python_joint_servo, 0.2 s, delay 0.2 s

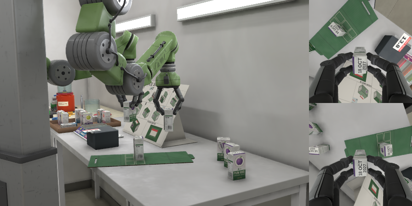R joints -6 -24 73 70 104 165 -10, 449 -161 187, 0 -1 -100, -51 86 -1, 29, tips 18 -23 146, 18 22 146, -18 25 146, -18 -23 146. L joints -23 -14 73 60 105 165 39, 459 41 202, 0 0 -100, -3 100 0, 28, tips 18 20 146, 18 -25 147, -18 -24 146, -18 24 146. Torso joints 825. Base. Camera -651 -881 387, 81 58 -13, 58 -82 -2
right.servo_j([-0.107, -0.423, 1.279, 1.215, 1.818, 2.878, -0.173])
right.gripper.move(0.029)
right.move_thumb(0.018, -0.023, 0.146)
right.move_index(0.018, 0.022, 0.146)
right.move_middle(-0.018, 0.025, 0.146)
right.move_ring(-0.018, -0.023, 0.146)
left.servo_j([-0.395, -0.244, 1.266, 1.043, 1.827, 2.876, 0.685])
left.gripper.move(0.028)
left.move_thumb(0.018, 0.020, 0.146)
left.move_index(0.018, -0.025, 0.147)
left.move_middle(-0.018, -0.024, 0.146)
left.move_ring(-0.018, 0.024, 0.146)
torso.move(0.825)
base.move(0.000, 0.000, 0.000)

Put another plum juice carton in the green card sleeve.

right.servo_j([-0.297, -0.774, 1.355, 1.489, 1.828, 2.879, -0.124])
right.gripper.move(0.014)
right.move_thumb(0.018, -0.018, 0.145)
right.move_index(0.018, 0.014, 0.144)
right.move_middle(-0.018, 0.019, 0.145)
right.move_ring(-0.018, -0.016, 0.145)
left.servo_j([-0.396, -0.241, 1.264, 1.042, 1.827, 2.875, 0.685])
left.gripper.move(0.013)
left.move_thumb(0.018, 0.014, 0.145)
left.move_index(0.018, -0.017, 0.145)
left.move_middle(-0.018, -0.018, 0.144)
left.move_ring(-0.018, 0.018, 0.145)
